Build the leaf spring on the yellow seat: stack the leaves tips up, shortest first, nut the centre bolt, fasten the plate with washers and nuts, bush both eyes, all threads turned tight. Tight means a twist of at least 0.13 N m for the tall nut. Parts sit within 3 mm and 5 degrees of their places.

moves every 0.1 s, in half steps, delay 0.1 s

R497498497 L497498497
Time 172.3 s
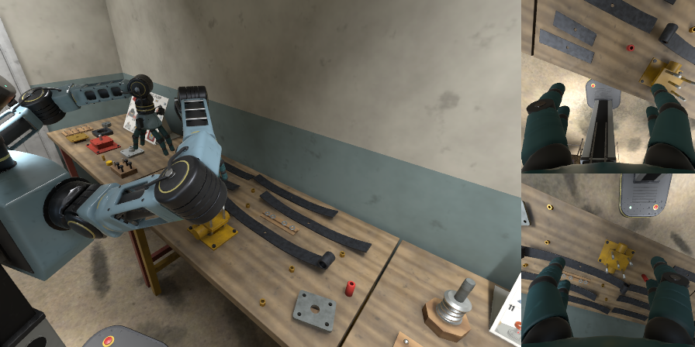C531 R460602417500600500405500532112t519434631i519566631m481566631r481434631e473563343 L403608474500600500595500468111t519566631i519434631m481434631r481566631e329566458

B503498498
B509494492
R500500500 B519487484
L503502503 B529481475
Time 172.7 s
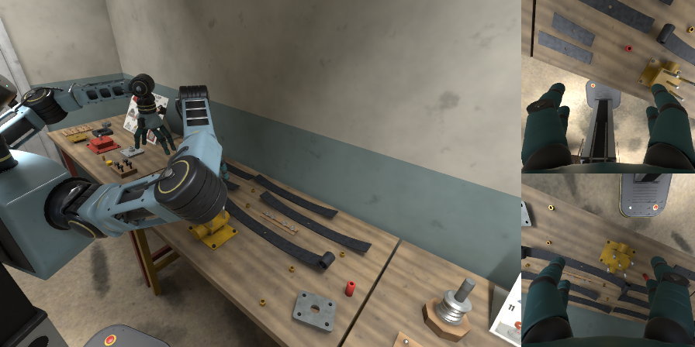C531 R461601416500600500405500532112t519434631i519566631m481566631r481434631e474563343 L405608475500600500595500468111t519566631i519434631m481434631r481566631e332566459

B538474468
B544469462
B549465457
B553462453
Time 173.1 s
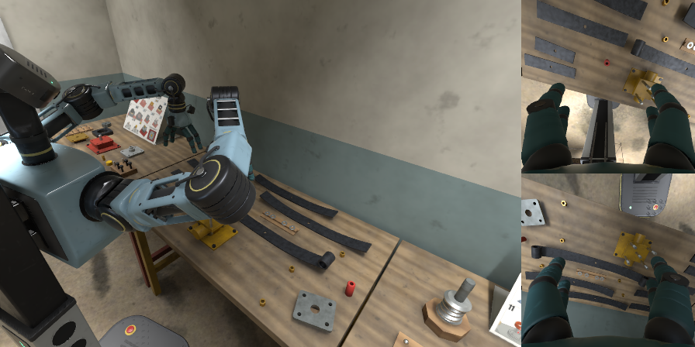C531 R483602418500600500409500542112t519434631i519566631m481566631r481434631e486563343 L433608482500600500591500458111t519566631i519434631m481434631r481566631e354566471

B556460451
B556460451
L498500499 B555461452
B552463455
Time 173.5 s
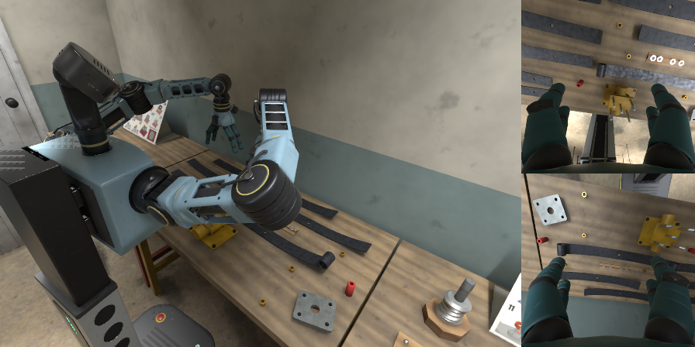C531 R509602416500600500415500553112t519434631i519566631m481566631r481434631e504563341 L467608485500600500585500447111t519566631i519434631m481434631r481566631e392566485

B547467459
B541472464
B533477471
B525483479
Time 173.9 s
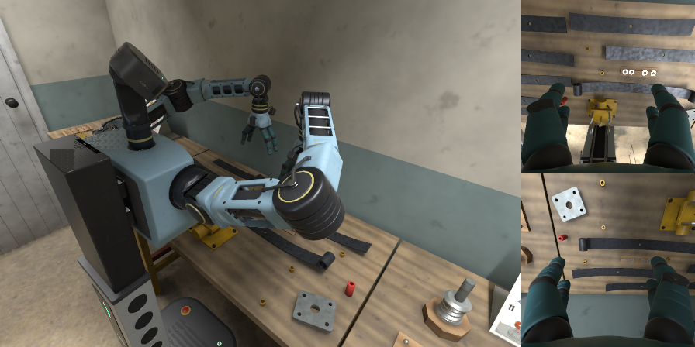C531 R534602410499600500422500563112t519434631i519566631m481566631r481434631e520563337 L501609484499600500578500437111t519566631i519434631m481434631r481566631e425566494

B515490487
hold
hold
hold
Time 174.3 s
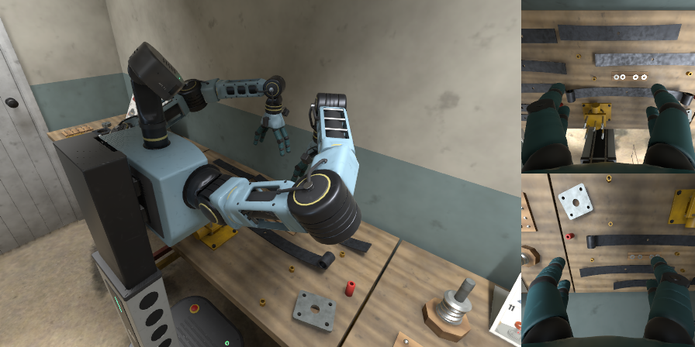C531 R542602408500600500425500566112t519434631i519566631m481566631r481434631e525563335 L513608483499600500575500434111t519566631i519434631m481434631r481566631e437566496

hold
hold
hold
hold
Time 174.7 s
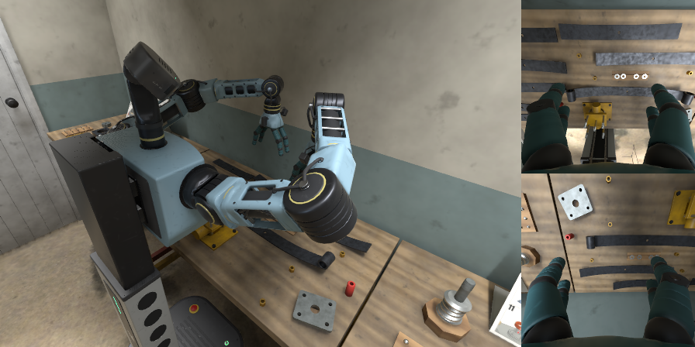C531 R542602408500600500425500566112t519434631i519566631m481566631r481434631e525563335 L512609483500600500575500434111t519566631i519434631m481434631r481566631e438566496

hold
hold
R496492499e501494503 L496492499e503496497
R498480499e501480503 L498480499e503482497
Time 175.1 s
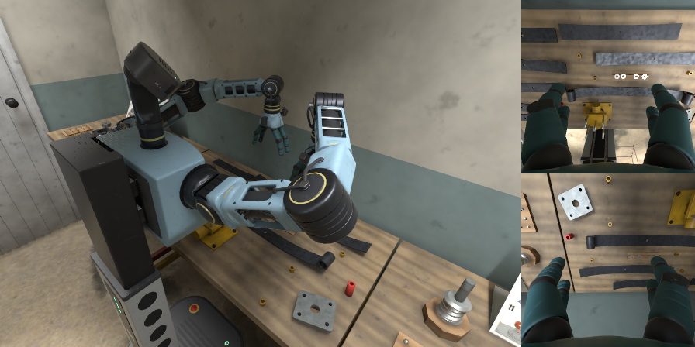C531 R541602408500600500425500566112t519434631i519566631m481566631r481434631e525563335 L512608483500600500575500434111t519566631i519434631m481434631r481566631e437566496

R498460499e499460502 L498460499e503464497
R496442499e499444504 L496442501e503448497
R496432499e499436504 L496432501e504442495
R496432499e499436504 L496434501e504442495
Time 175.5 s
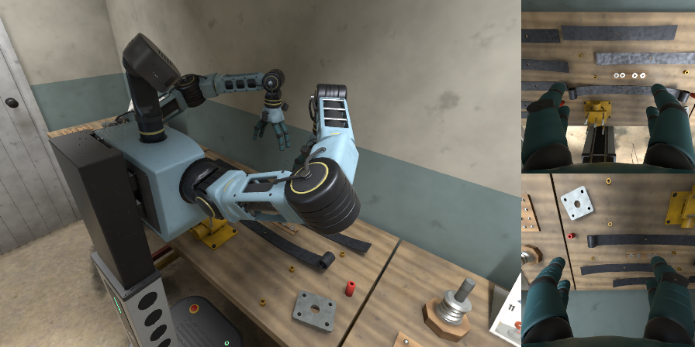C531 R542595408500600500425500566112t519434631i519566631m481566631r481434631e525558335 L512602483500600500575500434111t519566631i519434631m481434631r481566631e438562496

R498438499e501440503 L496440499e504444495
R497448501e502446501 L496450499e503448499
R497464501e504458499 L496464499e501456503
hold
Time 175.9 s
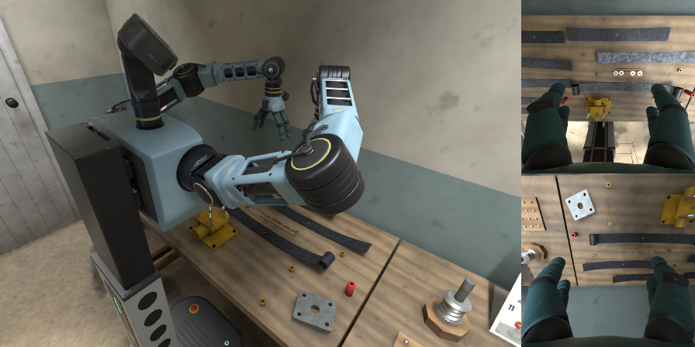C531 R542587408500600500425500566112t519434631i519566631m481566631r481434631e525549335 L512593483500600500575500434111t519566631i519434631m481434631r481566631e438552495

hold
R496496499
hold
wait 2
R498500499500488500500t500506500i500494500m500494500r500506500 L490500503500488500500t500494500i500506500m500506500r500494500
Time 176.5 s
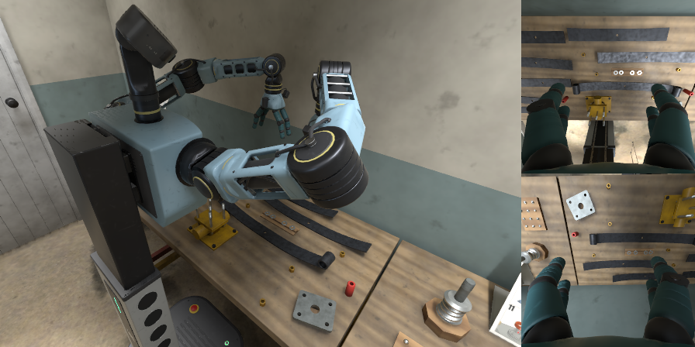C531 R542584408500600500425500566112t519434631i519566631m481566631r481434631e525546335 L512591483500600500575500434111t519566631i519434631m481434631r481566631e437549496

R500504500500474500500t500512500i500488500m500488500r500512500 L481508506500474500500t500488500i500512500m500512500r500488500
R510520501500452500500t500512500 L454524518500456500500t500488500i500512500m500512500r500488500
R521538501500434500500t500511500i500489500m500489500r500511500 L425542527500444500500t500489500i500511500m500511500r500489500
R534564501501418498500t500511500i500489500m500489500r500511500 L398558537500442500500t500489500i500511500m500511500r500489500
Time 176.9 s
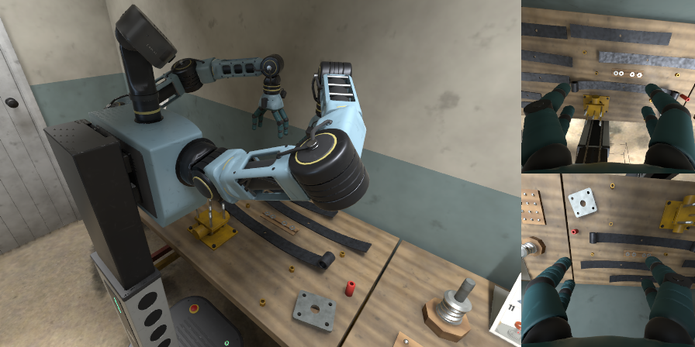C531 R543585408499600500418499557096t519444631i519557632m481557632r481443632e526547335 L510592483500600500582500443096t519556631i519443631m481443631r481557631e435549498

R545586499501412498500t500511500i500489500m500489500r500511500 L384566542500444500500t500489500i500511500m500511500r500489500
R552606497501410498500t500511500i500489500m500489500r500511500e530580500 L377570542499452502500t500489500i500511500m500511500r500489500
R556620492499412497500t500511500i500489500m500489500r500511500e518558498 L375572541497456501500t500489500i500511500m500511500r500489500
R553626487499414497500t500511500i500489500m500489500r500511500e506536494 L376572539497460501500t500489500i500511500m500511500r500489500
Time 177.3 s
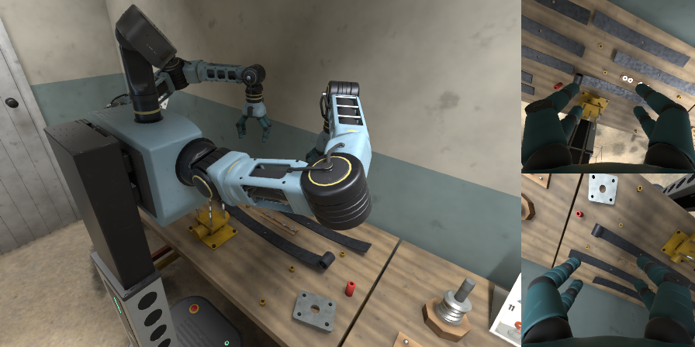C531 R549597408499600501401499514072t519457631i519545632m481545632r481455632e531558335 L494602490501600501596500471072t519543631i519455631m481455631r481545631e420550511

R549628481499416496500t500511500i500489500m500489500r500511500 L374574539497462501500t500488500i500511500m500511500r500489500
R544630477501418496500t500505500i500489500m500489500r500511500 L374574539499464502500t500495500i500512500m500512500r500488500
R539630473501420496500t500505500i500495500m500495500r500505500 L373574536499464502500t500495500i500505500m500505500r500495500
R532628469501424498500t500504499i500495499m500495499r500505499 L376574535499464502500t500497500i500505500m500505500r500495500
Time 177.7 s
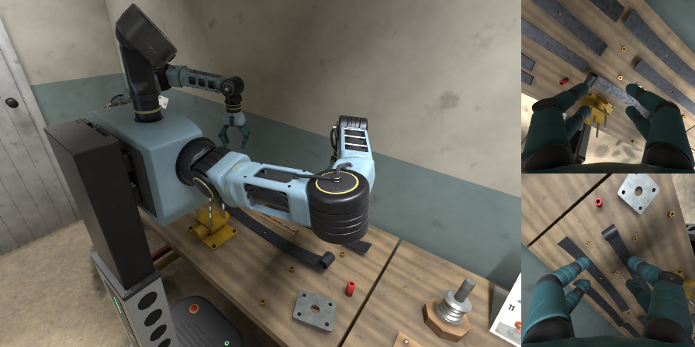C531 R558618406499600500405499468048t519469632i519533632m481533632r481467632e532562334 L475614496501600500600499492047t519531631i519467632m481467632r481533631e401554519

R526622467499428497500t500505499i500494499m500494499r500506499 L376576535499466502500t500495499i500505499m500505499r500495499
R518600468499440497500t500510497i500485496m500485496r500515496 L376576533499468502500t500490497i500515496m500515496r500485496e381540496
R509576474501454496500t500503500i500495499m500495499r500505499 L376576533499468502500t500496499i500506499m500506499r500494499
R504546482501472496500t500498501i500502501m500502501r500498501 L375576531499468502500t500502500i500499500m500499500r500501500
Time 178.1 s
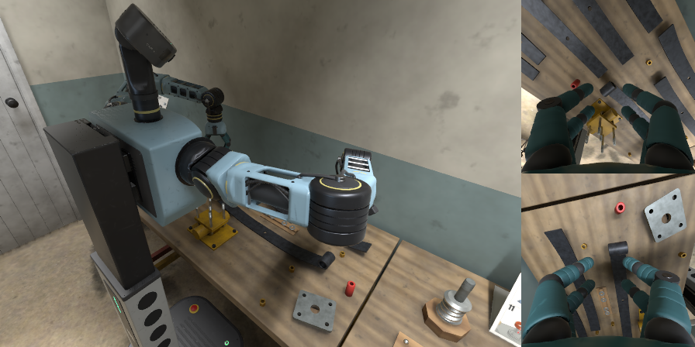C531 R563636402499600500423499437038t519473631i519527631m481527631r481472631e532564334 L458624501501600500600499509038t519527631i519472631m481472631r481528631e381561521

Ri500506502m500506502r500494502 L375576531499468502500t500505502
L375576531499468502500i500495501m500495501r500505501
L376576529501468503500
Ri500501500m500501500r500499500 L376578527501468503500
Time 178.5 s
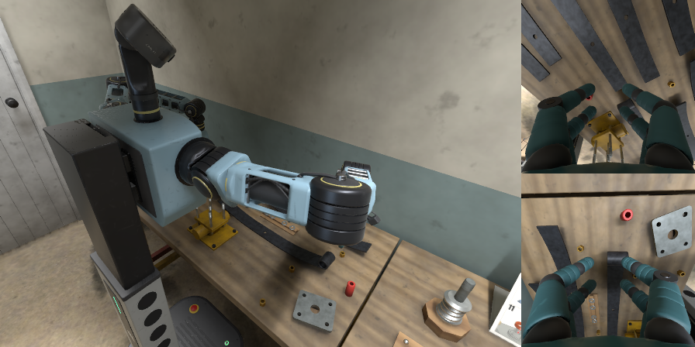C531 R564643399500600500434500425037t519473631i519526631m481526631r481474631e532564334 L436638507501600499596499529036t519527631i519474631m481474631r481526631e360570516

L377578525501468503500
L378578523499468502500
L376578522501468503500
L374580522501468503500
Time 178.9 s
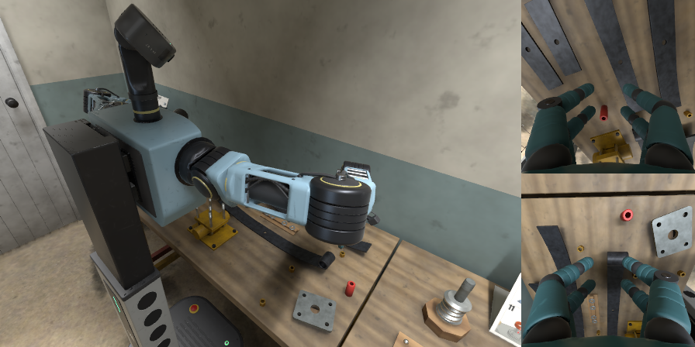C531 R564643399500600500434500425038t519473631i519527631m481527631r481473631e532564334 L417651511501600499589499545037t519527631i519474631m481474631r481527631e342578503

L374580520501466503500
L380578517501466503500e449498423
L385574515501468503500e463492436
L403562511501474503500
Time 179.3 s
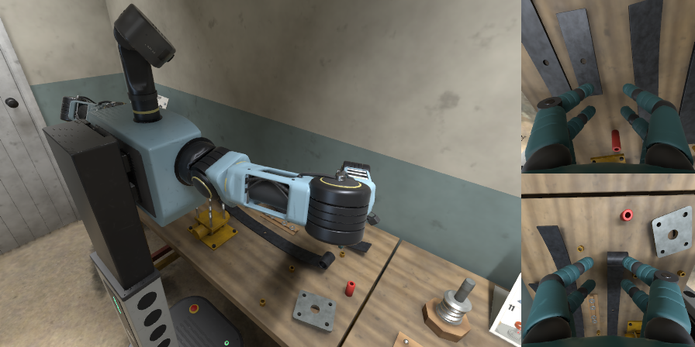C531 R564643399500600500434500425038t519473631i519527631m481527631r481473631e532564334 L400662514501600499581500559037t519527631i519473631m481473631r481527631e331580489

L425546508502480501500
L454528503
hold
L491504501
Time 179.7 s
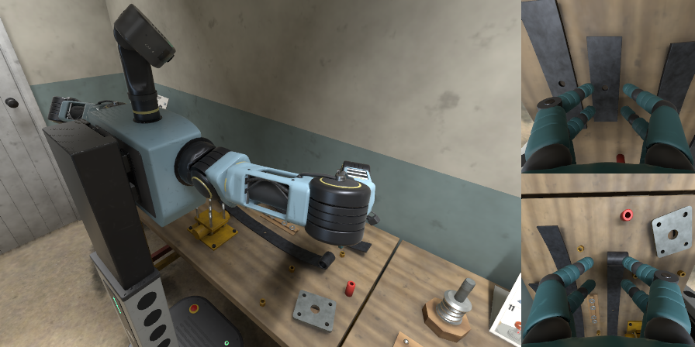C531 R564643399500600500434500425038t519473631i519527631m481527631r481473631e532564334 L385672516501600499571500570037t519527631i519473631m481473631r481527631e328579482

hold
hold
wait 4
R497498497
hold
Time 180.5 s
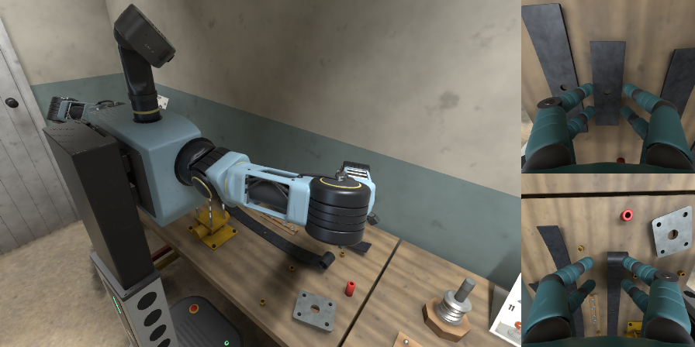C531 R564643399500600500434500425038t519473631i519527631m481527631r481473631e532564334 L384673517500600500571500571037t519527631i519473631m481473631r481527631e327579482

hold
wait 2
L499502497
L499506497
L499510497
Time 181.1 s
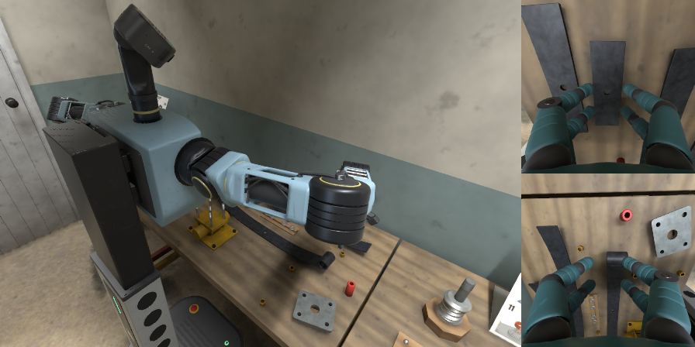C531 R564643399500600500434500425038t519473631i519527631m481527631r481473631e532564334 L384673516500600500571500571037t519527631i519473631m481473631r481527631e327579482

L499514496
L499514496e507494515
L499514496500502500500e511494518
L501514498e509492518
